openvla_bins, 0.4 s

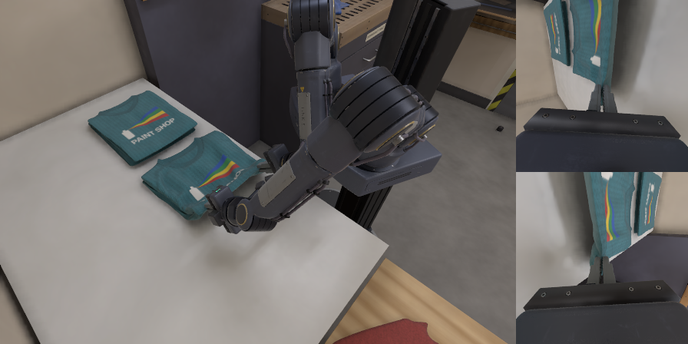R 13 -14 896, -56 3 83, -46 -84 -28, 3. L -127 93 802, -56 2 83, 45 84 29, 4. Base. Camera 756, 0 -66 -75

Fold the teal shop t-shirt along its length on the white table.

129 128 127 128 128 128 0 129 128 127 128 128 128 0 128 128 128
